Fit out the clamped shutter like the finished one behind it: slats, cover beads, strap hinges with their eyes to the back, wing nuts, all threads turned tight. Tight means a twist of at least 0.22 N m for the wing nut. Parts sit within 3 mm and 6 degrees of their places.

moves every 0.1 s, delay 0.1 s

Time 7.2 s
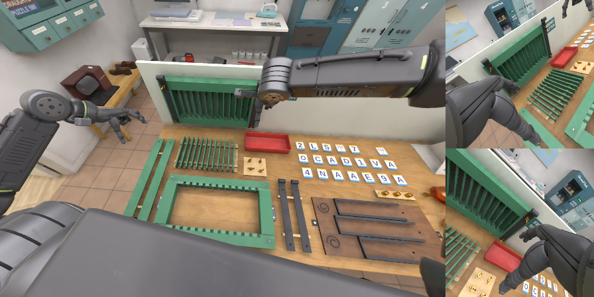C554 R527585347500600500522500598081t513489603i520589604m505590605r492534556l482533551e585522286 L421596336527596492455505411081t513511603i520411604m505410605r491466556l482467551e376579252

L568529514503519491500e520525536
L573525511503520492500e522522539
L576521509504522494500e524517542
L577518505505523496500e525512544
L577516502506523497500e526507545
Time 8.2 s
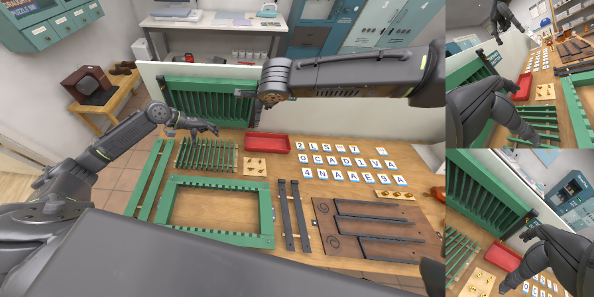C554 R526585347500600500522500598081t513489603i520589604m505590605r492534556l482533551e585522286 L482615341527595484411518459081t513511603i520411604m505410605r491466556l482467551e395589287

L537513491509518508500e520482534
L529513492509517508500e518480530
L522512494509515508500e517480527
L516512496508513508500e514479523
L510511497507511508500e512481519
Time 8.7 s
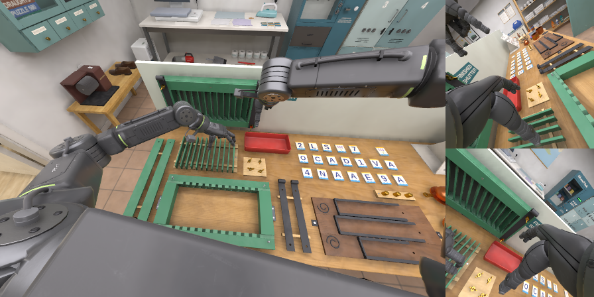C554 R526585347500600500522500598081t513489603i520589604m505590605r492534556l482533551e585522286 L495621338512599492401510486081t513511603i520411604m505410605r491466556l482467551e403581301

L506509498506509507500e511483516
L503507499505507506500e508486512
L502505500504505505500e507489509
L501503500503504503500e505493506
L500501499502502502500
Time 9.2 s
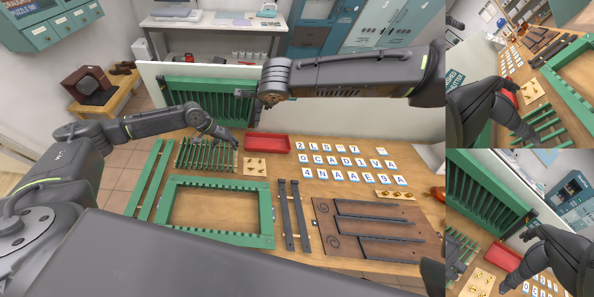C554 R526585347500600500522500598081t513489603i520589604m505590605r492534556l482533551e585522286 L497625338501600499400501499081t513511603i520411604m505410605r491466556l482467551e407574307

hold
L500499499
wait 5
L501499497
hold
hold
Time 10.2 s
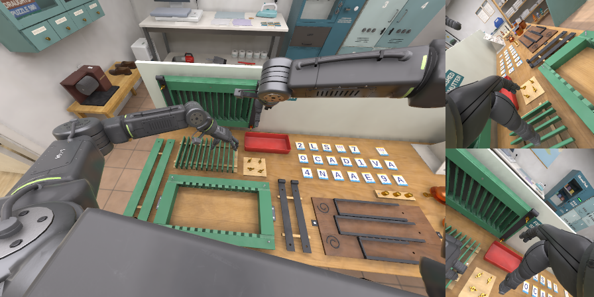C554 R526585347500600500522500598081t513489603i520589604m505590605r492534556l482533551e585522286 L497625338500600500400500500081t513511603i520411604m505410605r491466556l482467551e408573308

hold
R502499497500499500500i500499500 L501501500i500501501
R512499489500493500500t500506501i500491501m500494500 L506509507500501500500t500494501i500509501m500506500
R523499480500486500500t500511501i500486501m500488500 L513519515500503500500t500489501i500514501m500512500
R533500473500480500500t500511501i500486501m500488500 L522530524500504500500t500489501m500512500
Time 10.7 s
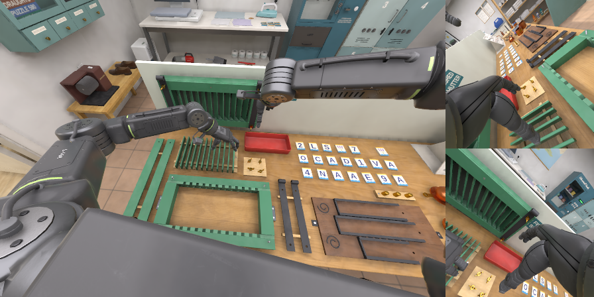C554 R529585345500600500518500598081t513492604i520584605m505587605r492534556l482533551e587522285 L499627339500600500400500500080t513508604i520416606m505413605r491466556l482467551e409574308

R537500469500478500500t500513500i500488500m500488500 L528538530501505501500t500487500i500510499m500512500
R538500468500477500500t500512500i500490500m500488500e547506456 L529544533501505501500t500488500i500511500m500512500
R537499468500476500500t500512500i500496500m500489500 L526546531501505501500t500487500i500512500m500512500
R536499468500476500500t500506500i500496500m500495500 L518544520t500487500i500512500m500512500
R536499468499477500500t500501500i500499500l501500499 L509539509t500489500i500512500m500512500
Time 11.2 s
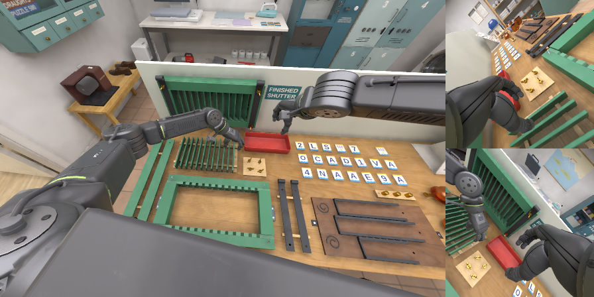C554 R544585332500600500484500599045t513511605i520568606m505568605r492534556l482533551e606524268 L509644353499600499400499508043t513489605i520435605m505433605r491466556l482467551e427582313

R536499468499477500500t500507499i500494499m500497499r500500499 L502525502t500490500i500511500m500512500
R536499468499477500500t500501500i500499500m500498500r500500499 L499512499t500490500i500505500m500508500
R536499468500476500500t500506500i500497500m500496500 Lt500497500i500504500m500505500
R536499469500476500500t500498500i500502500m500500501r500500501 Lt500496500m500503500
R536499469500477500500r500500501 Lt500498499m500502499l501500499
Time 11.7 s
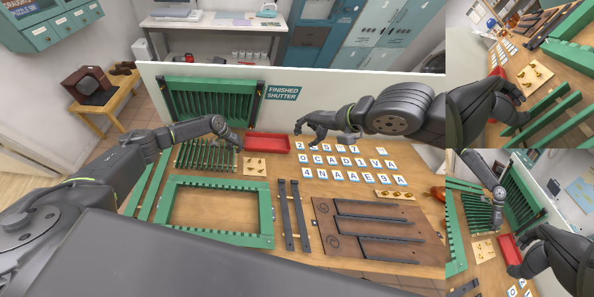C554 R560585319500600501450500587037t513515604i520564605m505565605r492534555l482533550e620532245 L510653354499600500400499509018t513476605i520446605m505446605r491466556l482467551e435587312

R536499469499477500500m500501500 Lt501489497i499506498m500506498r500500498l501500498
R536500469499477500500 Lt500498500i500502500m500501500r501500500l501500499
R536500469499476500500 Lt500493498i500504499m500504499r500500499l500500499
R536499469499476500500 Lt499504501i501497501m500498501r500500501l500500501
R536499469499476500500
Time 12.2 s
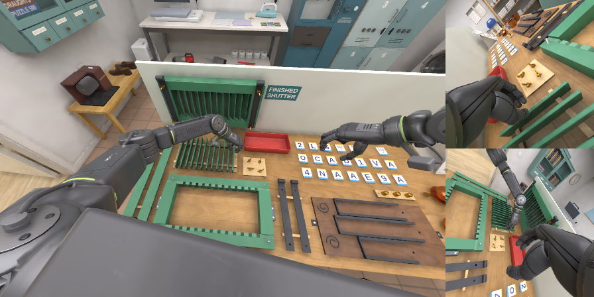C554 R576585306500600501424499565041t513513604i520566605m505566605r492534556l482533550e625541225 L510653354499600500400499508007t513470603i519451605m505450604r492466555l482467549e434587312

R536500469499476500500
R536503469499476499500 Lt500502501i500499500
R534515470499478499500
R530529474499480499500
R520546482499487500500
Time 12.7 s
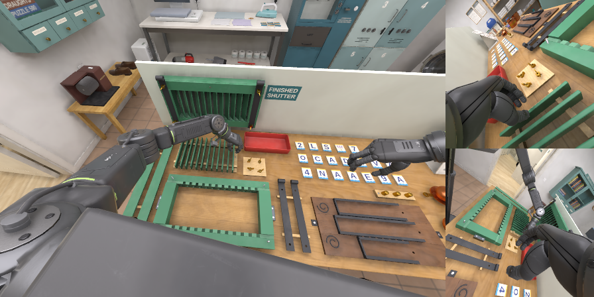C554 R592588293500600501406499535041t513513604i520566605m505566605r492534556l482533550e624547214 L510653355499600500400499508013t512474604i520448605m505448605r492466555l482467550e434587312

R510556490499493500500
R502555495
R500546498
R499529499
R499513499500500499500
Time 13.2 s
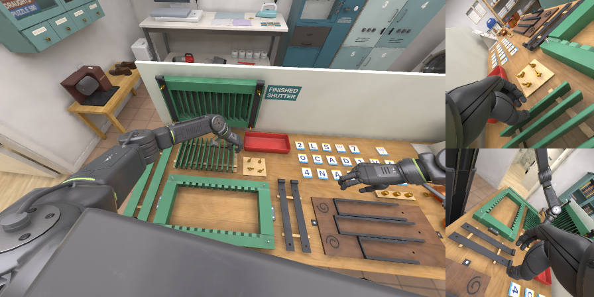C554 R596610289499600500403499526041t513513604i520566605m505566605r492534556l482533550e624549214 L510653354499600500400499508013t512474605i520448605m505448605r492466555l482467550e434587312

hold
hold
R498499499
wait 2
R498499499
R497498498 L498499500
hold
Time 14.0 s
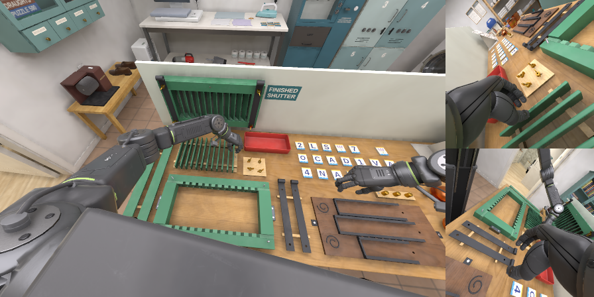C554 R596612289500600500403500526041t513513604i520566605m505566605r492534556l482533550e624549215 L510653354499600500400499508013t512474605i520448605m505448605r492466555l482467550e434587312

hold
hold
L498508498500500499500
L497516497500501498500
L497520496
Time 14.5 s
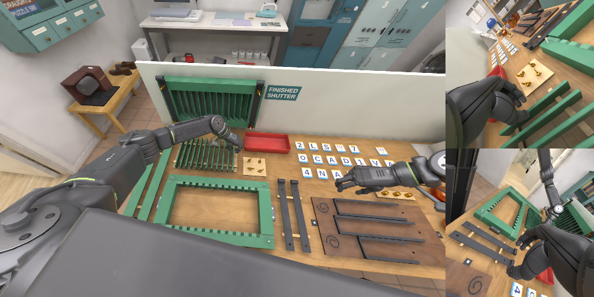C554 R595612289500600500403500526041t513513604i520566605m505566605r492534556l482533550e624549215 L510654355499600500400499508013t512474605i520448605m505448605r492466555l482467550e435587312

L498518498
L499512498
hold
L499501499
hold
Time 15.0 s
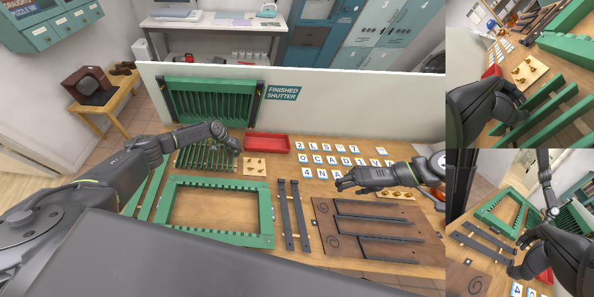C554 R595612289500600500403500526041t513513604i520566605m505566605r492534556l482533550e624549215 L510660354501600500400501509013t512474605i520448605m505448605r492466555l482467550e437591310

hold
hold
Lt500497500i500502500m500503500
Lt500495500i500504500m500505500
Lt500495500i500505500
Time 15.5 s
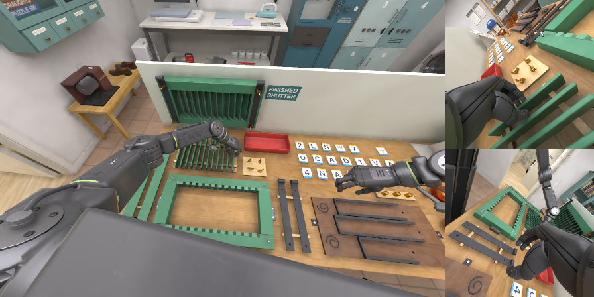C554 R595612289500600500403500526041t513513604i520566605m505566605r492534556l482533550e624549215 L510660354501600500400501509011t513472605i520449605m505449605r492466555l482467550e437591310

Lt500495500i500505500m500505500
Lt500498500i500505500m500501500
Lt500497499i500501499m500501499
Lt501493497i499502499m500503498r500500499l500500499
Lt501488496i499504498m499505498r500500497l500500498
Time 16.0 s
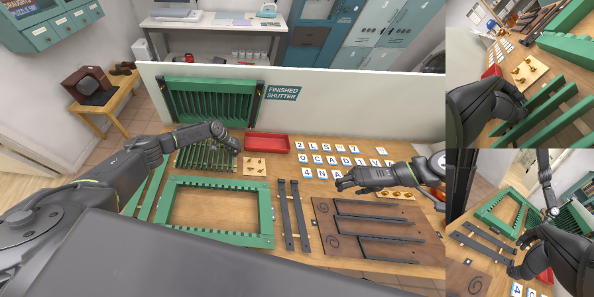C554 R595612289500600500403500526041t513513604i520566605m505566605r492534556l482533550e624549215 L510660354501600500400501509005t512470605i520453606m506452605r492466555l482467550e437591310

Lt501487495i499506498m499506497l501500498
Li499506498l501500498
L499497499t501489496m500507497r500500498l501499498
L499487499r500500498e495492504
L498475498r500500498l500500498e488486507
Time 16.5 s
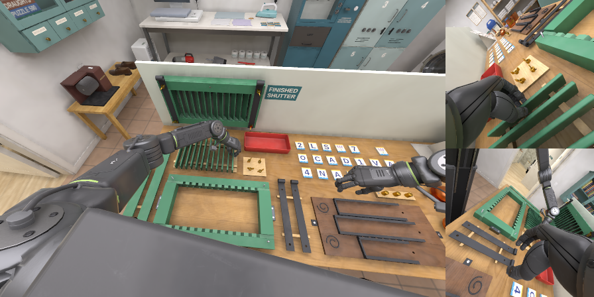C554 R595612289500600500403500526041t513513604i520566605m505566605r492534556l482533550e624549215 L510660354501600500400501509003t513468604i520453605m505453605r492466552l483467547e437591310

L493462493500500501500
L487457484500500503500r500500498l500500498
L476467471500500507500
R499499499 L467482459500500510500
L461494452500499512500r500499498l500499498
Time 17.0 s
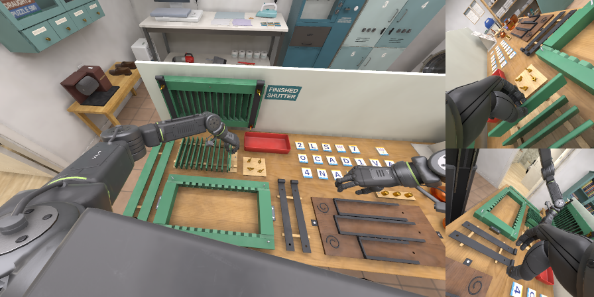C554 R595612289500600500403500526041t513513604i520566605m505566605r492534556l482533550e624549214 L504646348495600501401495509003t513468604i520453605m506453605r492467549l482467545e426583312

L460499450500499513500
L459500449500500513500
L459500449499500513500
L459500449499500513500e470488487
L459500449500500514500r500499499l500499499
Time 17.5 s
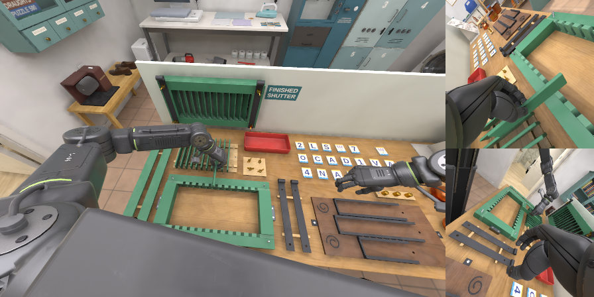C554 R595612289500600500403500526041t513513604i520566605m505566605r492534556l482533550e624549215 L487645327477597501403477508003t513468604i520453605m506453605r492466548l482466543e408578307

L459500449500500514500
L459501449500499513500
L459501450500499513500
L459501450500500513500
L460503451500500513500
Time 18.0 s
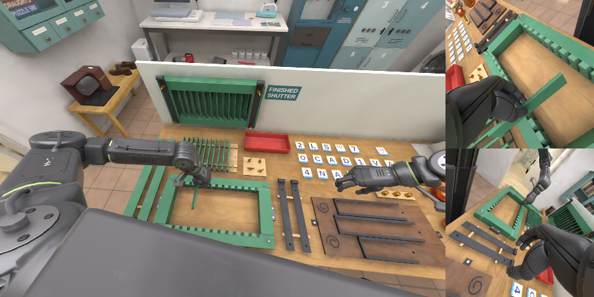C554 R596612289500600500403500526041t513513604i520566605m505566605r492534556l482533550e625549215 L469645305459591502409458507003t513468604i520453605m506453605r492465547l482465542e396574300

L463507454500500512500
L470515468500500509500
L479522484
L488519495499500502500
hold
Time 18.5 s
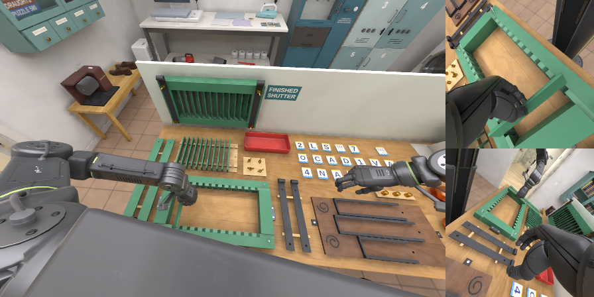C554 R596612290500600500403500526041t513513604i520566605m505566605r492534556l482533550e625549215 L455651291447585502416447507003t513468604i520453605m506453605r492465547l482465542e390575293

hold
hold
hold
L498502500501500502500
L498504501501501504500
L498505501
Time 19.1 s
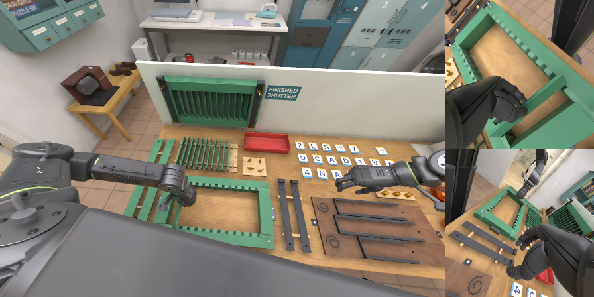C554 R596612289500600500403500526041t513513604i520566605m505566605r492534556l482533550e625549215 L454653291445584502416445507003t513468604i520453605m506453605r492465547l482465542e390576292

L499504501501501502500
L500503501
L500502501502501500500t502490497i498506498r499499500
L501503500
L501505499502501500500
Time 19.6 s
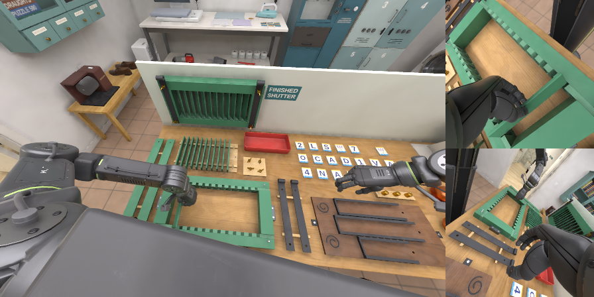C554 R596612289500600500403500526041t513513604i520566605m505566605r492534556l482533550e625549215 L454654292443582504418443507003t513468604i520453605m506453605r492464547l482465542e391577293

L499506498
L495507498
L491509499
L488512500
L487514500
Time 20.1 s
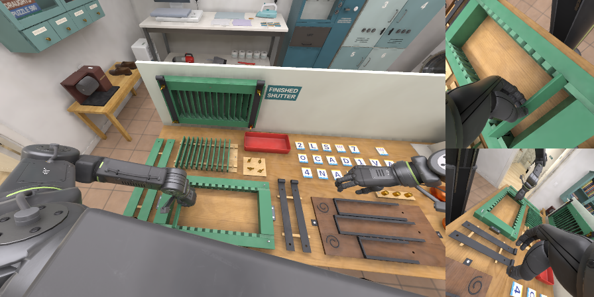C554 R596612289500600500403500526041t513513604i520566605m505566605r492534556l482533550e625549215 L453657292443582506418443507003t513469604i519453605m506453605r491464547l481465542e391578292

L489513500
L493508500
hold
hold
L499500499
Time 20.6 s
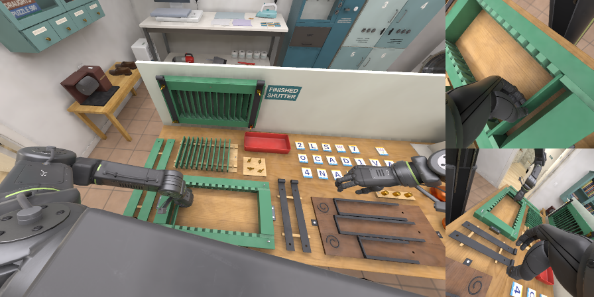C554 R596612289500600500403500526041t513513604i520566605m505566605r492534556l482533550e625549215 L449661292443582506418443507003t513469604i519453605m506453605r491464547l481465542e390578290

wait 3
Lt501494498i500503499m499503498
Lt500501500i500501500m500501500
Li500499500m500499500
Lt500502500i500498500m500498500
Lt500502500i500497500m500498500
Lt500503500i500497500m500497500
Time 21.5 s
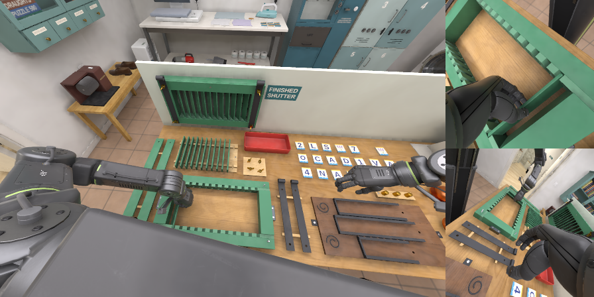C554 R596612289500600500403500526041t513513604i520566605m505566605r492534556l482533550e625549215 L449662292443582506418443507007t513471605i520451606m506451606r491464547l481465542e389578290

Lm500497500
Li500498500m500497500r500501501l500500501
Ll501502502
Lr500502505l500501503
L504494499r500501504l501502505
L511483498e505497508
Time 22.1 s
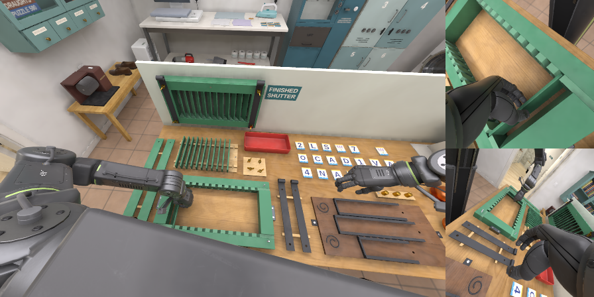C554 R596612289500600500403500526041t513513604i520566605m505566605r492534556l482533550e625549215 L449661292443582506418443507013t512473605i520448606m506447606r491465548l482466544e389578290

L519472502500500498500r500500502l500500503
L524465509500500497500r500500502l500500502
L528470522499500494500
L532481536499500490500r500500502
L536492547499500487500l501500501
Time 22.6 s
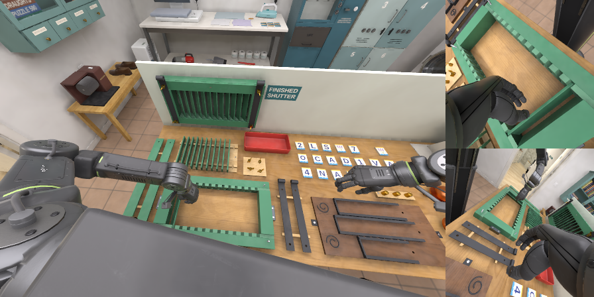C554 R596612289500600500403500526041t513513604i520566605m505566605r492534556l482533550e625549215 L457651295446584506416446507013t512473605i520448606m506447606r491466553l482467549e392576295

L538497552499500485500r500500502
L539498553499500485500
L538499553499500485500
L538499553499500485500e526503519
L538499554499500484500
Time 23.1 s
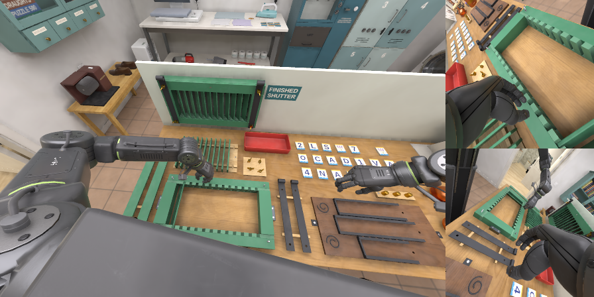C554 R596612289500600500403500526041t513513604i520566605m505566605r492534556l482533550e625549215 L475649317464593503407464509013t512473605i520448606m506447606r491466555l482467550e401577302

L539499554499499484500
L538499554499499484500
L538500554500499485500
L538500554500500485500
L533507547500500487500
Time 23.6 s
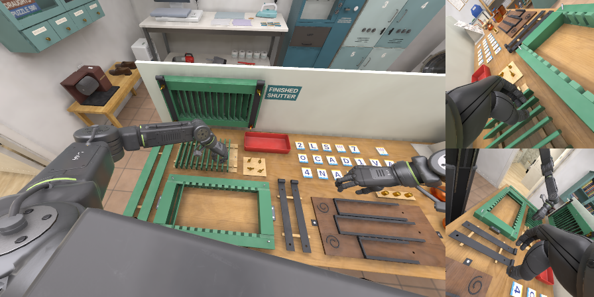C554 R595612289500600500403500526041t513513604i520566605m505566605r492534556l482533550e624549215 L492649340486599500401486509013t512473605i520448606m506447606r491466555l482467550e414580309

L525519535500500489500
L514528520
L505530509
L500524502
L499514500
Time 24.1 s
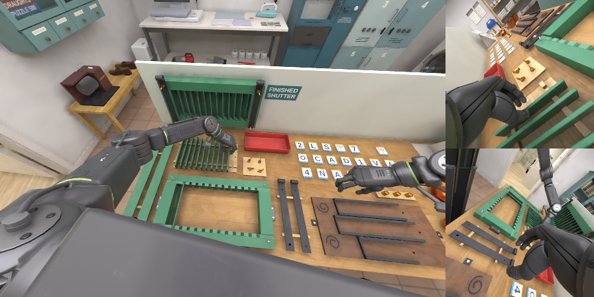C554 R595612289500600500403500526041t513513604i520566605m505566605r492534556l482533550e624549214 L503656354500600499400500509013t512473605i520448606m506447606r491466555l482467550e430587311

hold
hold
hold
Lt500497500i500504500m500504500
Lt500494500i500506500m500506500
